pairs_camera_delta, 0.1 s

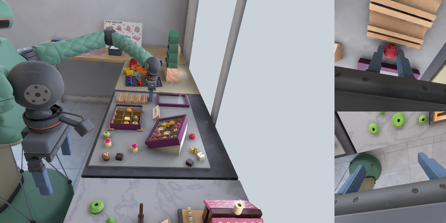R -255 131 478, -9 86 50, 6 51 -86, 110. L -100 -85 1267, -9 86 50, -9 -51 85, 28. Base. Camera 1428, 9 -86 -50

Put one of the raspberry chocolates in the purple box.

R: position x=+0 y=+0 z=+0 rotation rx=-0.1 ry=+0.0 rz=+0.0 | L: position x=+0 y=-4 z=-2 rotation rx=-0.1 ry=+0.0 rz=-0.1 grip=-1 | base forward=+0 left=+0 turn_left=+0.0
